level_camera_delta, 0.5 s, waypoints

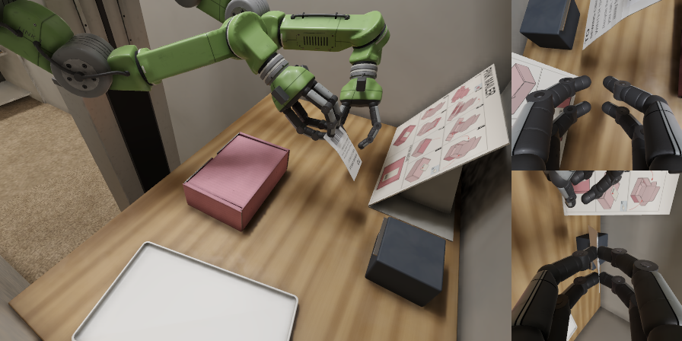R 159 304 457, 71 57 -41, 49 -82 -28, 0, tips 18 -4 146, 18 7 146, -18 8 146, -18 -3 146. L 252 380 514, -5 80 -59, -91 20 36, 13, tips 18 15 147, 18 -15 146, -18 -15 147, -18 15 147. Base. Camera 1318, 2 68 73, 100 -3 0

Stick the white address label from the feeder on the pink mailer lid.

R493486523503499506500t500511494i500483492m500484492r500515492 L500499500500500500501t500500500i500499500m500500500r500500500 B500500500
